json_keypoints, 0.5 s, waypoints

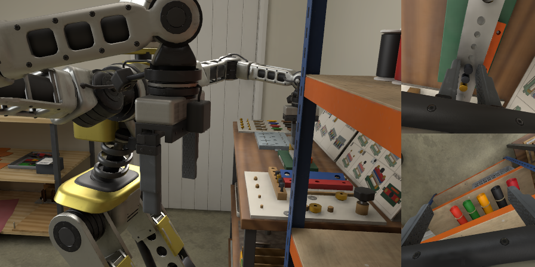R 291 -391 221, 0 0 -100, 0 100 0, 110. L 406 428 88, 2 1 -100, 96 26 2, 23. Base. Camera 464 -788 399, -31 92 -24, 94 33 2
{"right": {"points": [291.2, -391.5, 340.5, 291.3, -456.5, 220.5, 291.3, -326.5, 220.5]}, "left": {"points": [403.6, 427.2, 207.8, 426.5, 433.8, 88.2, 384.5, 422.3, 87.5]}, "base": [0.0, 0.0, 0.000]}

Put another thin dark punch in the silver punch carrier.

{"left": {"points": [403.2, 421.8, 243.0, 425.9, 427.1, 123.3, 383.7, 416.6, 122.7]}, "base": [-0.1, 0.0, 0.000]}
